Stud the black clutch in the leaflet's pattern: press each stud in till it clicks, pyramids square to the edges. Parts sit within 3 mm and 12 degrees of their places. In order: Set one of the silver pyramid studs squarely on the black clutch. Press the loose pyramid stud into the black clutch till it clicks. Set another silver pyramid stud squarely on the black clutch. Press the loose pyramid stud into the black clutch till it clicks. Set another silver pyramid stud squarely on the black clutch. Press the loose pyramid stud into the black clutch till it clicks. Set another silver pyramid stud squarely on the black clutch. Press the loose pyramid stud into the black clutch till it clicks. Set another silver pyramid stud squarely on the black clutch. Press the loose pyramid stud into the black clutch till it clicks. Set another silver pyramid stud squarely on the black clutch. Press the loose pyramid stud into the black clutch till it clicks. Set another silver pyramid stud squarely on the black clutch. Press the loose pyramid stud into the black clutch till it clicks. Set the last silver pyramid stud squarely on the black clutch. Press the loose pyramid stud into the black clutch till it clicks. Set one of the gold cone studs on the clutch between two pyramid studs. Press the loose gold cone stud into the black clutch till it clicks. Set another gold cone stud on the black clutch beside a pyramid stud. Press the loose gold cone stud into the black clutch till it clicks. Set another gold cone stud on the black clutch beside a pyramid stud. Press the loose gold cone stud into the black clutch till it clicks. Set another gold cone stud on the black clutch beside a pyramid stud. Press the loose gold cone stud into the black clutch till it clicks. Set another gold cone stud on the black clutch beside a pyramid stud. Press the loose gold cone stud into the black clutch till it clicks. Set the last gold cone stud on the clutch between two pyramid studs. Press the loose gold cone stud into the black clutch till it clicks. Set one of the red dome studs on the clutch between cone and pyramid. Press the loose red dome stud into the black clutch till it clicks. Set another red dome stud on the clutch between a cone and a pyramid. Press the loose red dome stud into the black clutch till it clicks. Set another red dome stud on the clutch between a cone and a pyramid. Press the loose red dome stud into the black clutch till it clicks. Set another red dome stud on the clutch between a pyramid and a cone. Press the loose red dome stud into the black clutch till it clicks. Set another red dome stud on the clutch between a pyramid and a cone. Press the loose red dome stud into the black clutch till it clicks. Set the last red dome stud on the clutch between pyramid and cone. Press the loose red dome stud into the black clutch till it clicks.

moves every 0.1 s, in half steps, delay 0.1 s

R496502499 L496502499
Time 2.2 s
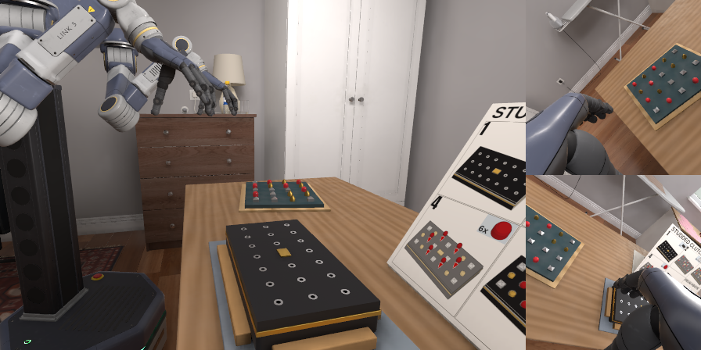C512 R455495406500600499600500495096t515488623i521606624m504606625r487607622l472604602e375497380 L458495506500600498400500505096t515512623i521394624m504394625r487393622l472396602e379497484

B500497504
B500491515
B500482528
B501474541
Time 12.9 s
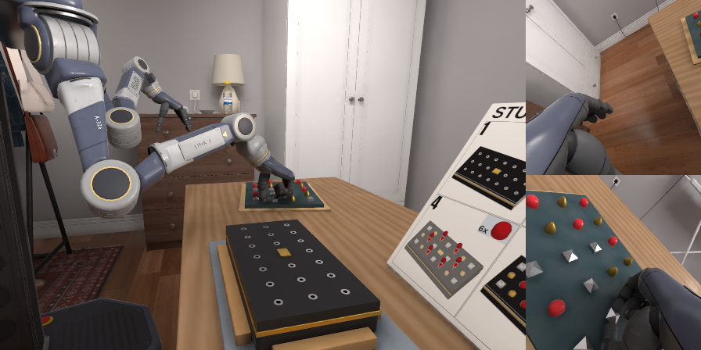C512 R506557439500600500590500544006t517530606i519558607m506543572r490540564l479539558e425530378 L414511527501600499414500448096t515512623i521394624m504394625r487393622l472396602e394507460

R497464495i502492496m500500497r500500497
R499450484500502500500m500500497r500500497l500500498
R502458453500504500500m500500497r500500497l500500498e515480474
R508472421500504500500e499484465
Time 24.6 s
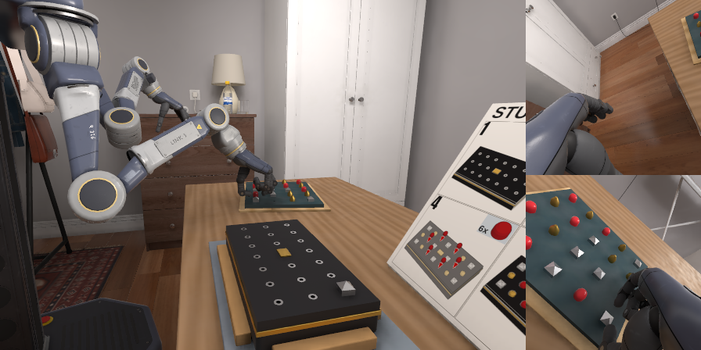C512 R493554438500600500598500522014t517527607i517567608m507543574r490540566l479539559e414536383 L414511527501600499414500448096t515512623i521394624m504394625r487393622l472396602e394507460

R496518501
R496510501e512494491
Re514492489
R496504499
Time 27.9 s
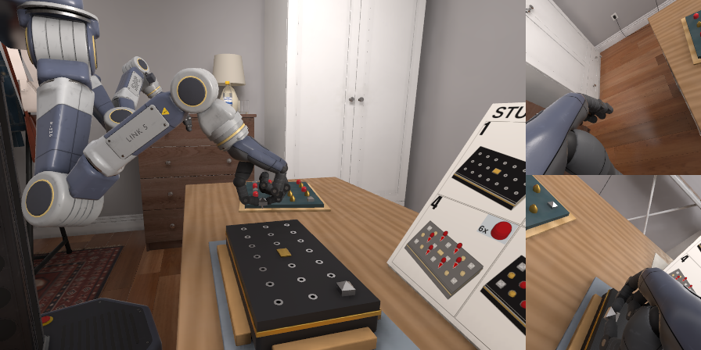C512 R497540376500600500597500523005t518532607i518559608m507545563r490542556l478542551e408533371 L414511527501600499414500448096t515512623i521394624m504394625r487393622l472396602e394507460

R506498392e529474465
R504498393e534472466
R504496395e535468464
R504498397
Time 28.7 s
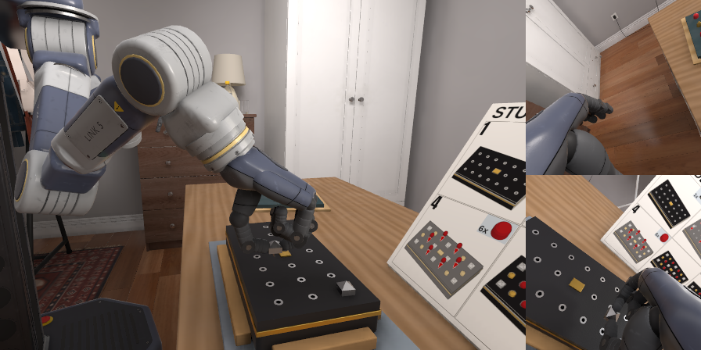C512 R501540326500600500597500523005t518532607i518559608m507545563r490543556l478542551e417520355 L414511527501600499414500448096t515512623i521394624m504394625r487393622l472396602e394507460

R498512462
R498508482
R497502495500500500500
hold
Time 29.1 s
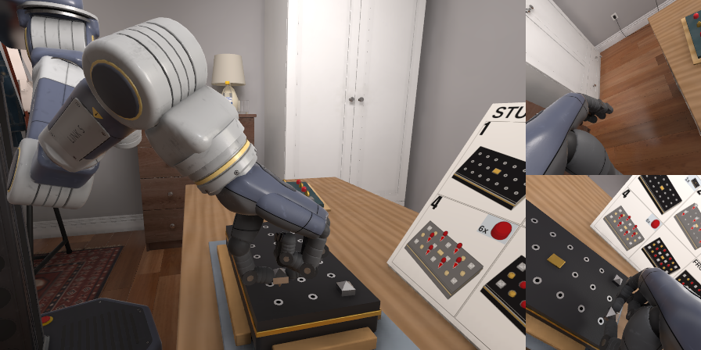C512 R501542318500600500597500524005t518532607i518559608m507545563r490543556l478542551e418518353 L414511527501600499414500448096t515512623i521394624m504394625r487393622l472396602e395507460

R497500503
hold
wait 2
R497498505
hold
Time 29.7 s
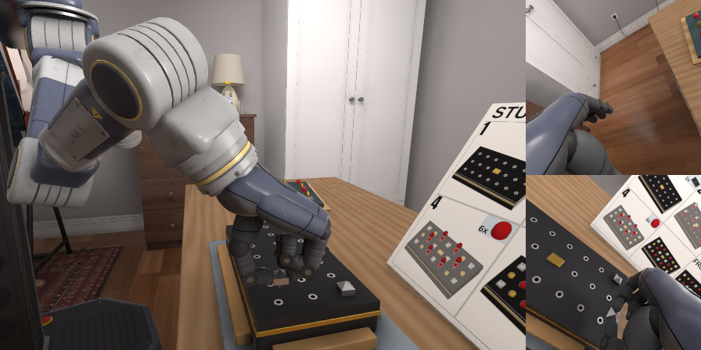C512 R501542318500600500597500524005t518532607i518559608m507545563r490543556l478542551e418518353 L414511527501600499414500448096t515512623i521394624m504394625r487393622l472396602e394507460

hold
hold
R496510501500498500500
R494520501500496500500
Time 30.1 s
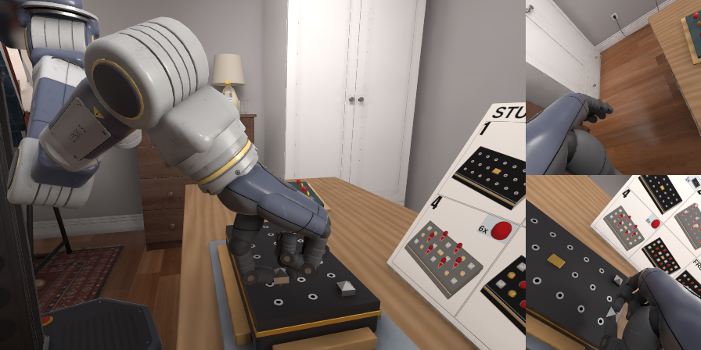C512 R501542318500600500597500524005t518532607i518559608m507545563r490543556l478542551e418518353 L414511527501600499414500448096t515512623i521394624m504394625r487393622l472396602e394507460

R494520501
R496516501500498498500
R496512501
R496510501
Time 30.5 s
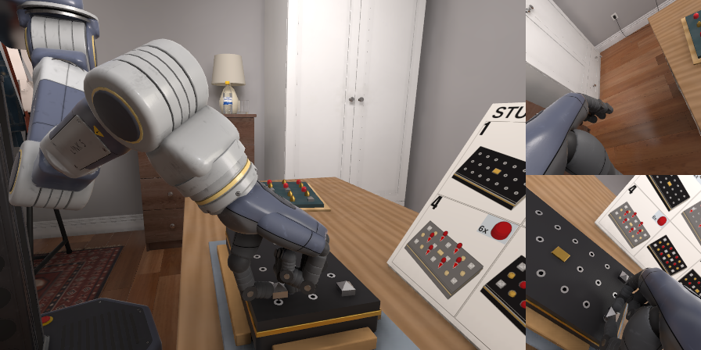C512 R501547318500600500597500526005t518532607i518559608m507545563r490543556l478542551e417519354 L414511527501600499414500448096t515512623i521394624m504394625r487393622l472396602e394507460

R496508501
R497508503
hold
hold
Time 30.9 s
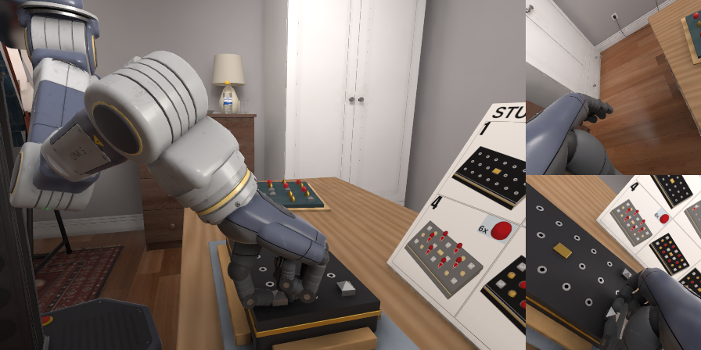C512 R501548318500600500597500526005t518532607i518559608m507545563r490543556l478542551e417519354 L414511527501600499414500448096t515512623i521394624m504394625r487393622l472396602e394507460

hold
Rt500503498i501496498
Rt500501500i500499500
Rt500498500i500501500
Rt500496501i499503500
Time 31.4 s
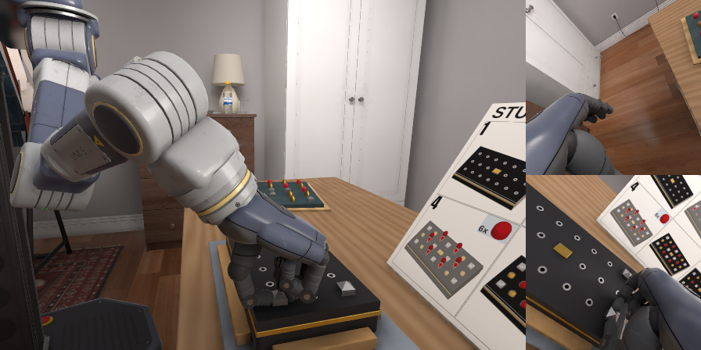C512 R501548318500600500597500526005t518532607i518559608m507545563r490543556l478542551e417519355 L414511527501600499414500448096t515512623i521394624m504394625r487393622l472396602e394507460

Rt500495500i500504500
Rt500497500
Rt500500499i500503500m500499504r500500503l500499503
Rm500500506r500499504
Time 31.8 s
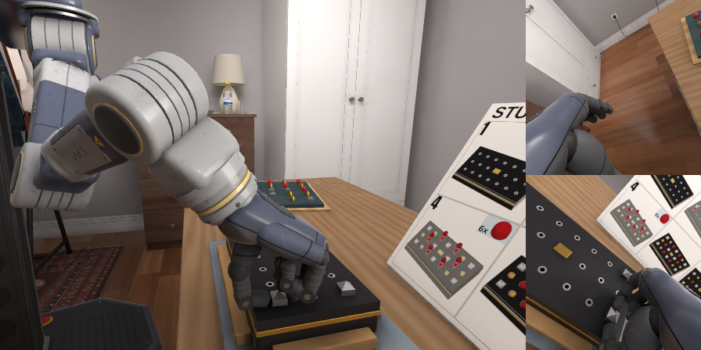C512 R501548318500600500597500526012t518528607i518564608m507545563r490543556l478542551e417520355 L414511527501600499414500448096t515512623i521394624m504394625r487393622l472396602e394507460

R497492503m500500506r500498507l501498506
R498478502m499500506l500499503
R498474502m499499505r500500504
Rm500499504r500500502l500500502
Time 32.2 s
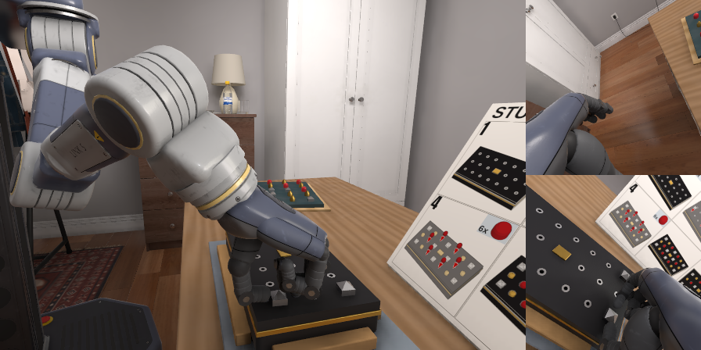C512 R501545318500600500597500526011t518529606i518565608m506544571r490540563l478540556e417519354 L414511527501600499414500448096t515512623i521394624m504394625r487393622l472396602e394507460

Rr500500502
hold
Rm500500501r500500502l501500502
Rt499505500i500495500
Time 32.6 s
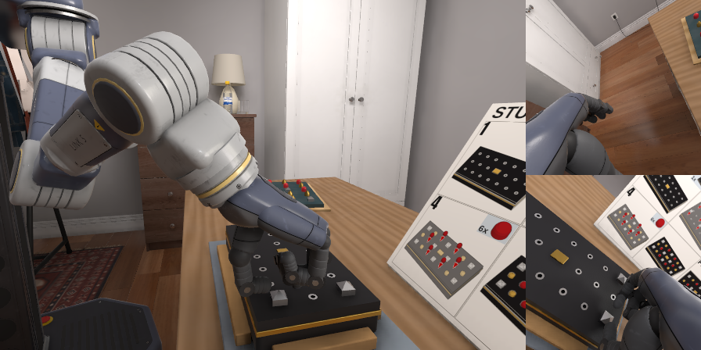C512 R502544319500600500597500526011t518529606i518565608m507544574r490541565l478540558e418518354 L414511527501600499414500448096t515512623i521394624m504394625r487393622l472396602e394507460

hold
Rt500504500i501495500
Ri501495500
Rt500501500i500495500
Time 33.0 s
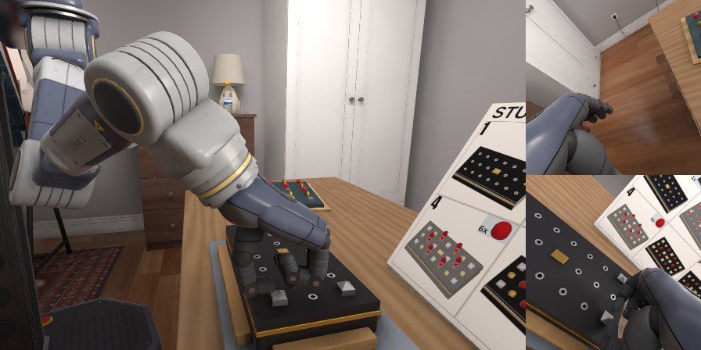C512 R502544319500600500597500526003t517533606i519559608m506544574r490541566l479539559e418518354 L414511527501600499414500448096t515512623i521394624m504394625r487393622l472396602e394507460

Rt500502500i500495500
Rt500503500i500495500
Rt500503500i501495499
Rt500503500
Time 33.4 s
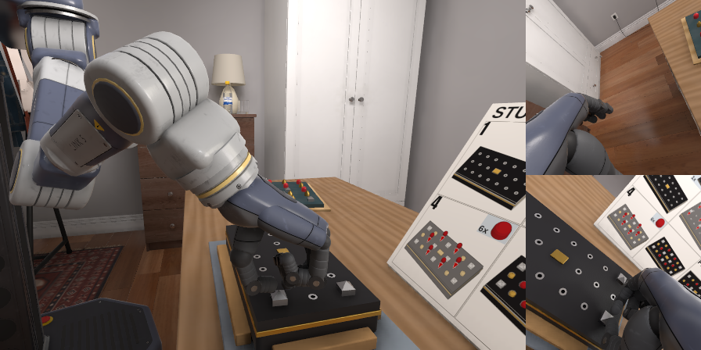C512 R502544319500600500597500526000t518536606i519553608m506544574r490541566l479539559e418518354 L414511527501600499414500448096t515512623i521394624m504394625r487393622l472396602e394507460

Rt500503500
R498502502t500503500
R498510502t500504500i500499500
R497520503t500505500
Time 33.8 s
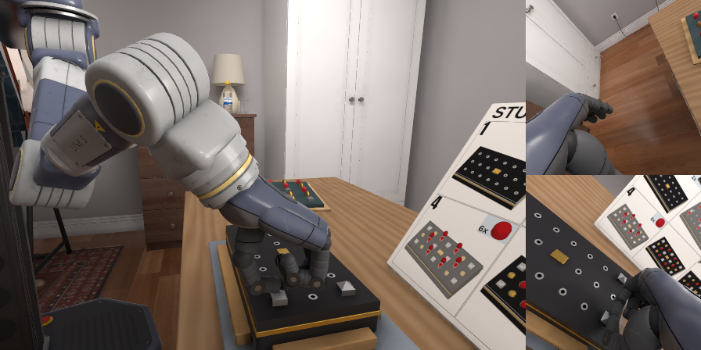C512 R502545319500600500597500526000t517539607i519552608m506544574r490541566l479539559e418518354 L414511527501600499414500448096t515512623i521394624m504394625r487393622l472396602e394507460

R497532503t500502499i500498499
R497544503t501503499i501496498m500500498r500500498l500500499
R497552503e508498500
R497554503m500500498r500500498
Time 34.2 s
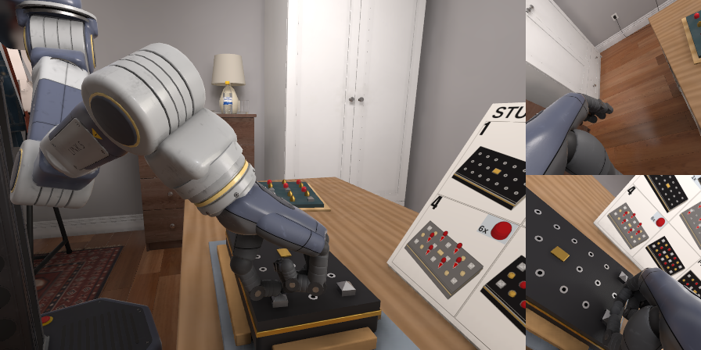C512 R502546318503600499597498526000t518538603i520552605m506544573r490541565l479540558e417519354 L413511527501600499414501448096t515512623i521394624m504394625r487393622l472396602e394507459

R495552503503500505500m500500498r500500498l500500499
hold
R495550505
hold
R497534505t500502501i500498501
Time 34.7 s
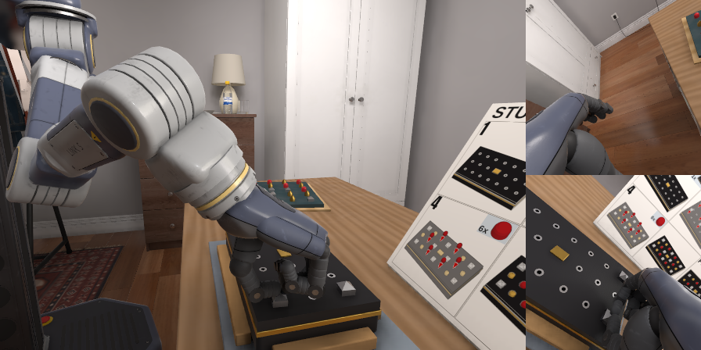C512 R502547318503600499597498526000t518538602i520552604m506544571r490541563l479540557e417519354 L413511527501600499414501448096t515512623i521394624m504394625r487393622l472396602e394507459

R497508503t500501500i500499500
R499488504t500498500i500501500
R500474510t500497501i500503500
R501472533t500494502i499509501m500500501r500500501
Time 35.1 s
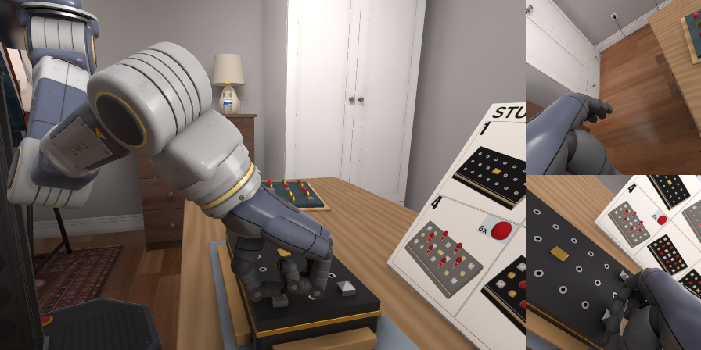C512 R502546318500600500597500526000t518538602i520552604m506544571r490541563l479540557e418518353 L414511526501600499414500449096t515512623i521394624m504394625r487393622l472396602e394507459

R506482564500498498500t499491503i498512502m500500502r500500502l500500501
R515494587t499493503i498511503
R521500598500498500500t499495502i498507502m500500502l500500502
R522502602r500500501
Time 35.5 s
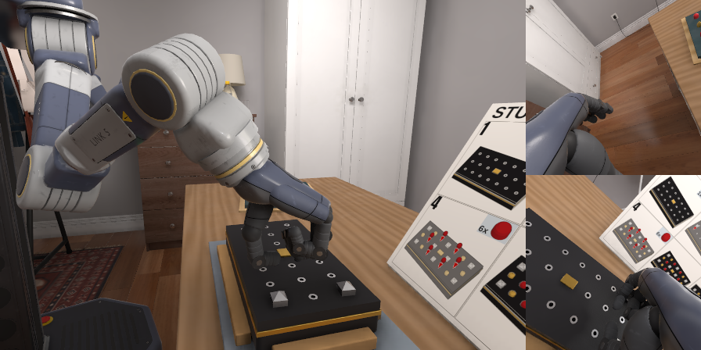C512 R505542333500600500596500527011t517528605i518565607m506544573r490541565l478539558e418523359 L414511527501600499414501448096t515512623i521394624m504394625r487393622l472396602e395507460

R520500604500498500500
R520500604500496500500e519506521
R520500602
R520500602502498500500
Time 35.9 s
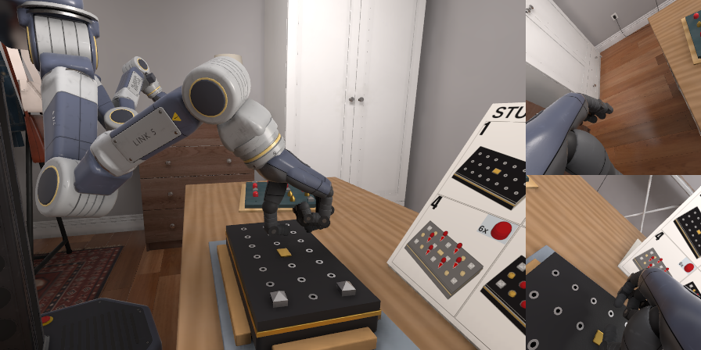C512 R510542353500600499596500529013t517527606i517566607m506544574r490541566l478539560e419526364 L414511527501600499414500448096t515512623i521394624m504394625r487393622l472396602e394507460

R520502604
R520500602500498500500
R520500602
R520500602500498500500
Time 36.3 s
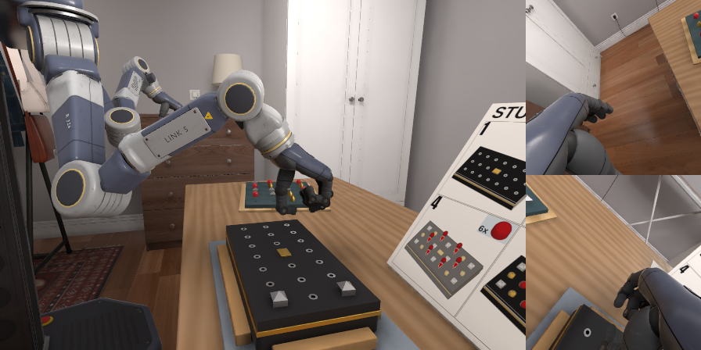C512 R516542378500600500595500530013t517527606i517566607m506544574r490541566l478539560e423528372 L414511527501600499414500448096t515512623i521394624m504394625r487393622l472396602e394507460

R520504602
R521506600502498500500
R521512600502496500500e541486520
R520516602e540486522
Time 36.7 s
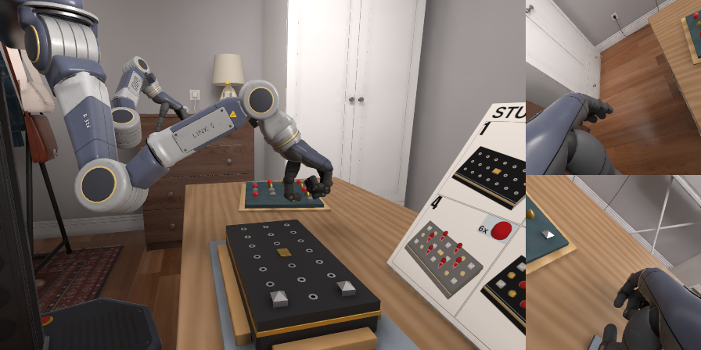C512 R522543401499600500595500531013t517527606i517566607m506544574r490541566l478539560e430528377 L414511527501600499414500448096t515512623i521394624m504394625r487393622l472396602e394507460

R519520600500498498500e541486528
R519520598e544484532
R517520597e544482534
R515518589500498500500
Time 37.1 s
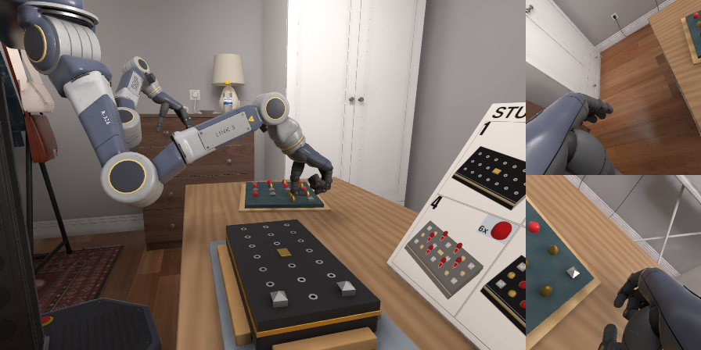C512 R527547420500600500594500533013t517527606i517566607m506544574r490541566l478539560e435526382 L414511527501600499414500448096t515512623i521394624m504394625r487393622l472396602e394507460

R514516575
R508512556502498498500
R504508536502498498500
R500506520
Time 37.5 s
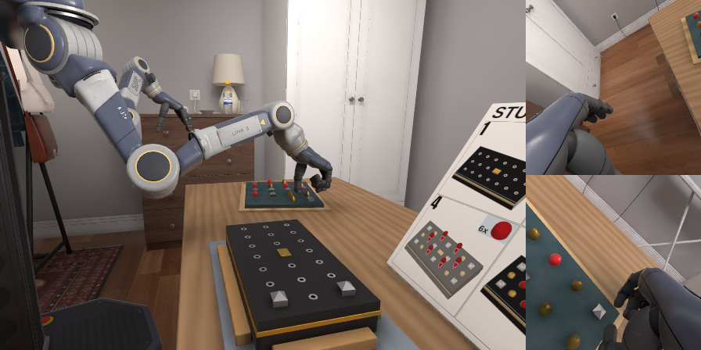C512 R530551438500600500594500534013t517527606i517566607m506544574r490541566l478539560e442524389 L414511527501600499414500448096t515512623i521394624m504394625r487393622l472396602e394507460

hold
hold
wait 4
R496500499
hold
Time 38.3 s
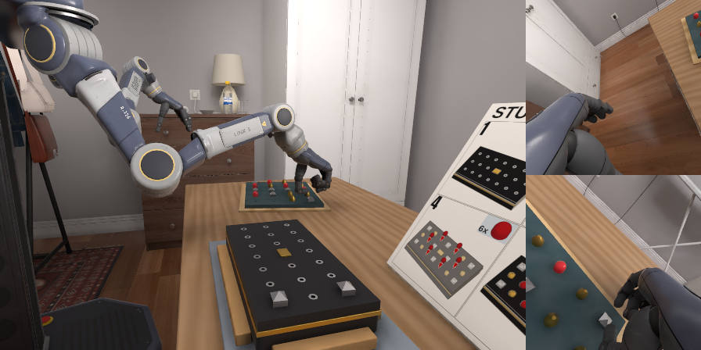C512 R531552440500600500594500534013t517527606i517566607m506544574r490541566l478539560e442524389 L414511527501600499414500448096t515512623i521394624m504394625r487393622l472396602e394507460

hold
hold
R494514501
R492526502
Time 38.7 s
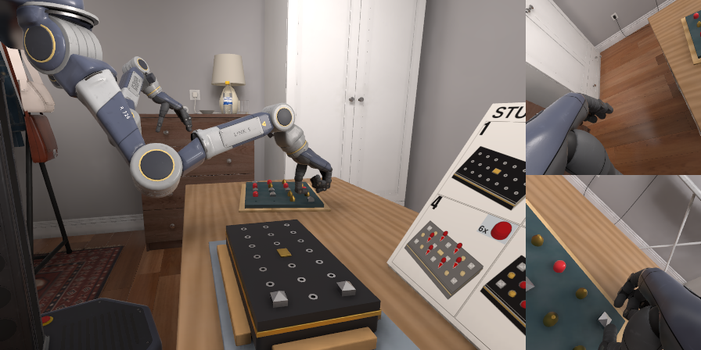C512 R531553439500600500594500534013t517527606i517566607m506544574r490541566l478539560e441524389 L414511527501600499414500448096t515512623i521394624m504394625r487393622l472396602e394507460

R494526499
R496520499
R496512501
hold
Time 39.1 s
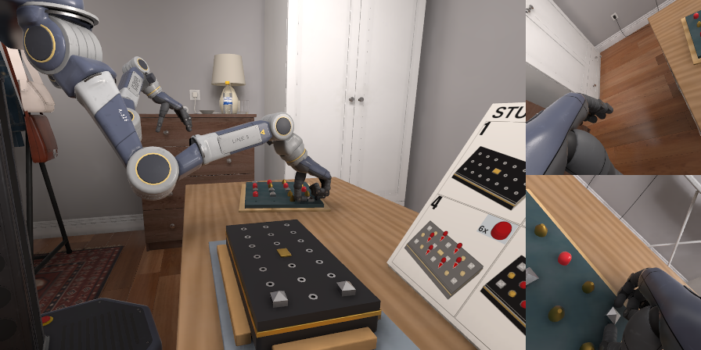C512 R531557439500600501594500534013t517527606i517566607m506544574r490541566l478539560e440525390 L414511527501600499414500448096t515512623i521394624m504394625r487393622l472396602e394507460

hold
Rt500505501i500496501
hold
Rt501504500
Rt501502500i501495500
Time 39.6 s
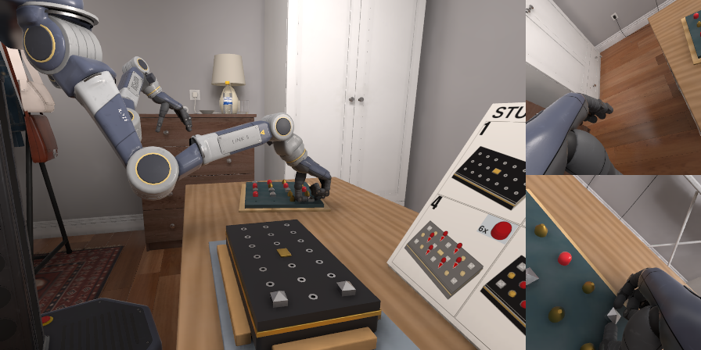C512 R531557439500600501594500534009t517530607i518564608m506544574r490541566l478539560e440525390 L414511527501600499414500448096t515512623i521394624m504394625r487393622l472396602e394507460

Rt501499500i501495500
Rt500497500
Rt500501499i500499499
Rt500505497i500498498m500500497r500500497l501500498
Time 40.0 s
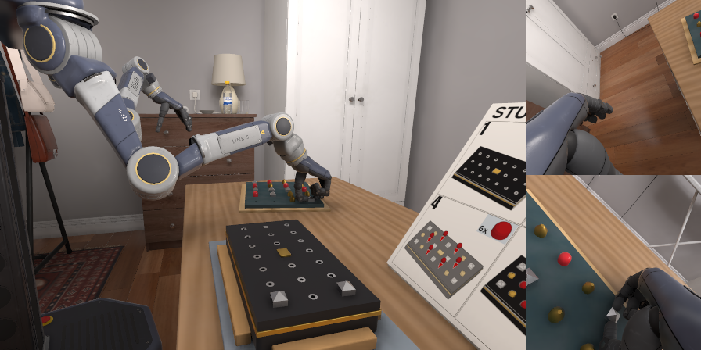C512 R531557439500600501594500534007t517529607i519559608m506544574r490541566l478539560e440525390 L414511527501600499414500448096t515512623i521394624m504394625r487393622l472396602e394507460

Rt501509496i501496497
Rt501506497m500500497r500500497l501500497
R496496499t501506498i501493498m500500497r500500497
R496486501t501506498m500500497r500500497l501500498
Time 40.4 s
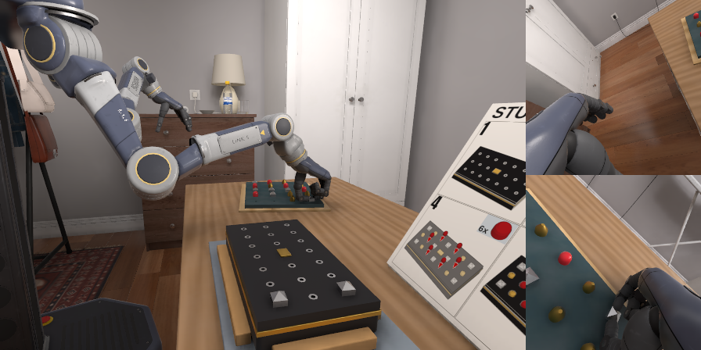C512 R531557439500600500594500534004t517533605i519560607m507544571r490540563l479540557e440525390 L414511527501600499414500448096t515512623i521394624m504394625r487393622l472396602e394507460

R495470497i501492497m500500497r500500497l500500498
R494454489t501507497m500500497r500500497l500500498
R489454468
R482466434500502500500m500500497r500501497l500501498
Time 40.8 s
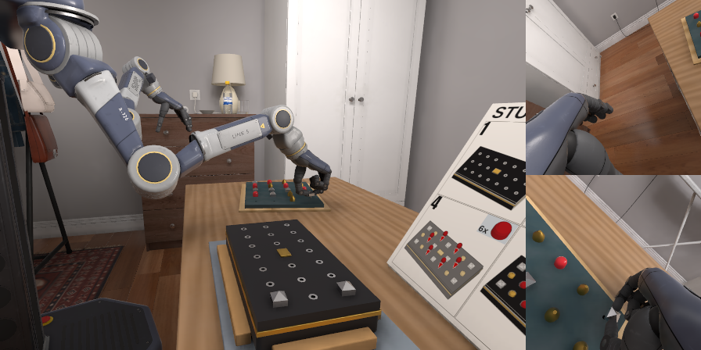C512 R530551438500600500594500534004t517533606i518560608m507544567r490540560l479540555e441524389 L414511527501600499414500448096t515512623i521394624m504394625r487393622l472396602e394507460

R475476411500504500500e484500463
R473478402
R472480400498502500500m500501498r499501499l500501498
R475480401
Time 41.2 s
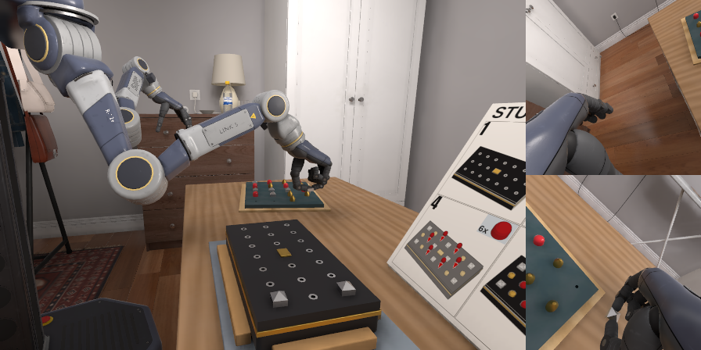C512 R525544417501600500595499532004t517533606i518560608m507544564r490541557l479541553e433527380 L414511527501600499414500448096t515512623i521394624m504394625r487393622l472396602e394507459

R475482401500504502500
R472486398r500501499
R472490398500502500500
R474494397498502500500
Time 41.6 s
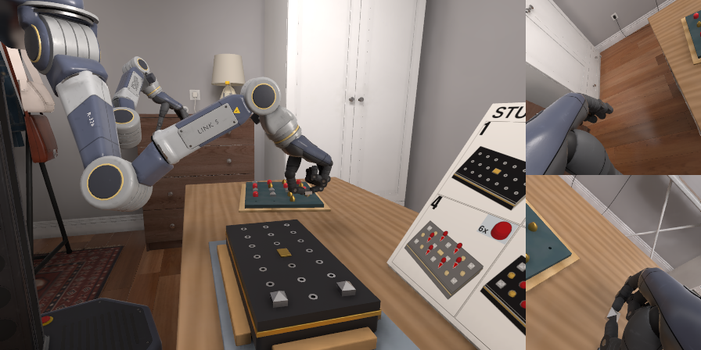C512 R520540395500600501595499530005t517533606i518560608m507545563r490542556l478541551e427528374 L414511527501600499414500448096t515512623i521394624m504394625r487393622l472396602e394507460

R472496400498504500500e491490467
R472496400
R474496397500502500500
R474496397500504502500
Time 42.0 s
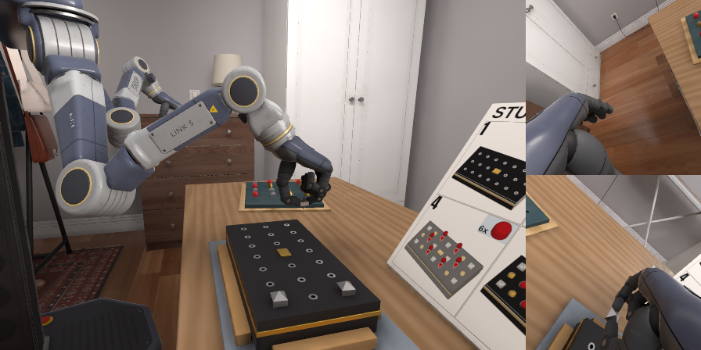C512 R515539372500600500596500528005t517533606i518560608m507545563r490543556l478541551e422527368 L414511527501600499414500448096t515512623i521394624m504394625r487393622l472396602e395507460

R474498399
R473500402500502500500
R474502409
R480508425498504500500
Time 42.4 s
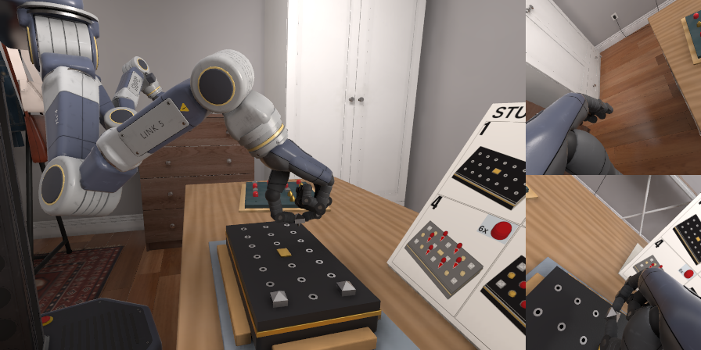C512 R510539352500600500597500526005t517533606i518560608m507545563r490543556l478541551e420525364 L414511527501600499414500448096t515512623i521394624m504394625r487393622l472396602e395507460

R484510446
R489510466500502500500
R492508481500502498500
hold
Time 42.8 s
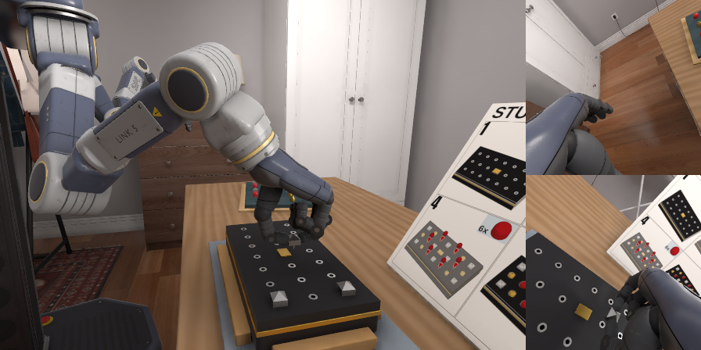C512 R507541339500600500597500524005t517533606i518560608m507545563r490543556l478541551e419524360 L414511527501600499414500448096t515512623i521394624m504394625r487393622l472396602e395507460

hold
hold
hold
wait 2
R497500503
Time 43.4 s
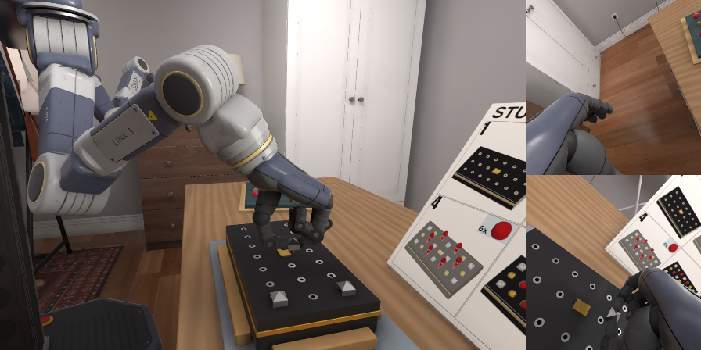C512 R507542338500600500597500524005t517533606i518560608m507545563r490543556l478541551e418524360 L414511527501600499414500448096t515512623i521394624m504394625r487393622l472396602e395507460

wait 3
R497510503500498500500
R497518503500496500500
R497518503
R496514501
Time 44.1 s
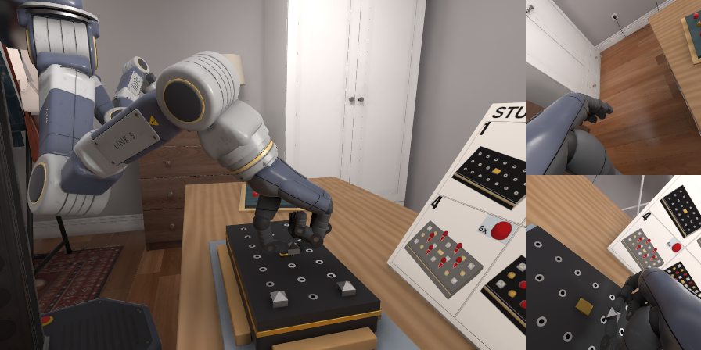C512 R507544338500600500597500525005t517533606i518560608m507545563r490543556l478541551e418525361 L414511527501600499414500448096t515512623i521394624m504394625r487393622l472396602e395507460

R496512501e509490492
R496510501
R496510501
R496508501
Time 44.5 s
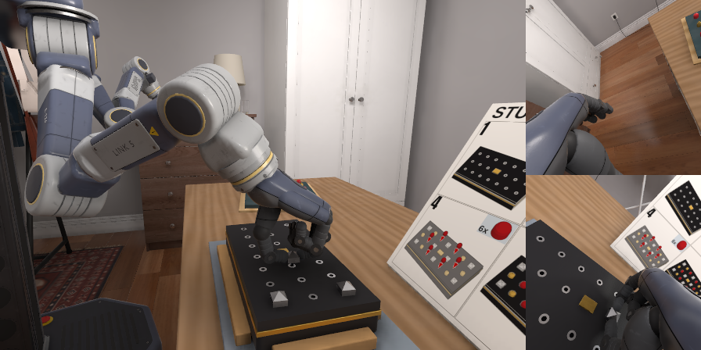C512 R507547338500600500597500525005t517533606i518560608m507545563r490543556l478541551e417525361 L414511527501600499414500448096t515512623i521394624m504394625r487393622l472396602e394507460

R496504501
hold
hold
Rt502506497i501494497
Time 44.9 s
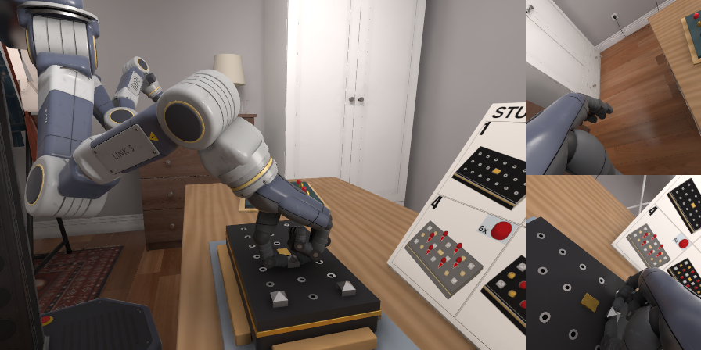C512 R507548338500600500597500525005t517533606i518560608m507545563r490543556l478541551e416525362 L414511527501600499414500448096t515512623i521394624m504394625r487393622l472396602e394507460

R497500503t500502499i500498499
Rt500499500i500501500
Rt500497500i500502500
Rt500496500i500503500
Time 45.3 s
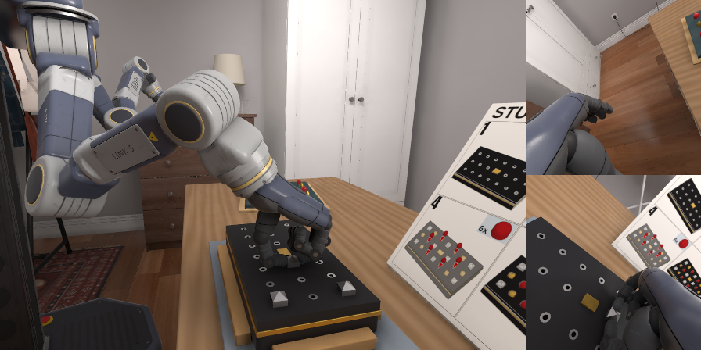C512 R507548338500600500597500525005t517532606i518560608m507545563r490543556l478541551e416525362 L414511527501600499414500448096t515512623i521394624m504394625r487393622l472396602e394507460

Rt500496501i500503500
Rt500499500i500503500m500499502r500499502l500499501
Ri499502500m500499506r500499504l500499503
R496496501m500498507
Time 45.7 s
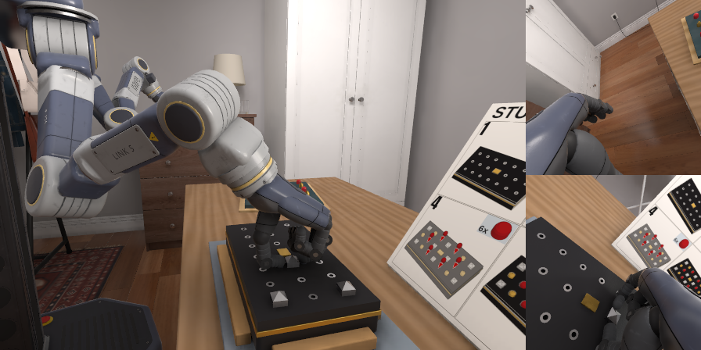C512 R507548338500600500597500525011t517528607i518564608m507544564r490542557l478541551e416525362 L414511527501600499414500448096t515512623i521394624m504394625r487393622l472396602e394507460

R498484500m500499507r500499506l501499505
R500474500m500500506
R500480500r500499505l500500503
Rr500500502l500500502
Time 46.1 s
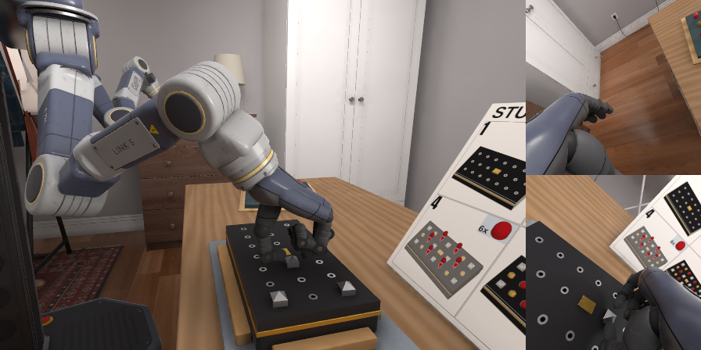C512 R507545338500600500597500525010t517529606i517565608m507543572r490541563l479540556e417524361 L414511527501600499414500448096t515512623i521394624m504394625r487393622l472396602e394507460

R497500503r500500502l500500502
hold
Rt500504500i500496500l501499502
Rt500505500i501495500
Ri501495500
